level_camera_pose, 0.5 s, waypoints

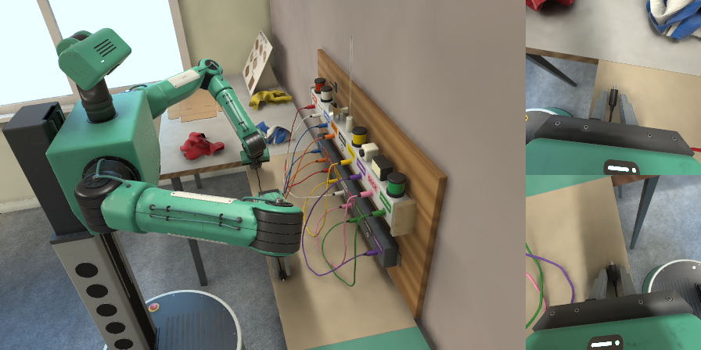R -36 897 809, 8 82 -56, -99 0 -14, 24. L -123 897 1397, -8 82 57, 99 0 14, 23. Base. Camera 913, -6 56 83, 99 10 0
R491724452508582444401500486024 L469724599492582557599500514023 B500500500

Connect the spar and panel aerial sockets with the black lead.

R491724452509582443401500485000 L469724599492582557599500514000 B501500500
